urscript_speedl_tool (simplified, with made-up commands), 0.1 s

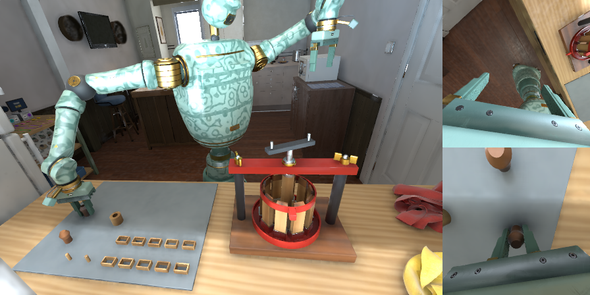R -563 520 549, 0 100 1, -99 1 -11, 27. L 387 116 839, 0 100 0, -80 0 -60, 110. Base. Camera 543, -4 47 88, 100 9 0

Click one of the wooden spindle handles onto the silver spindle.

right: speedl(in_tool([0.000, 0.000, 0.000, 0.00, 0.00, 0.00]), a=5)
right: rq_move(255)
left: speedl(in_tool([0.000, 0.000, 0.000, 0.00, 0.00, 0.00]), a=5)
left: rq_move(0)
set_base([0.000, 0.000, 0.00])
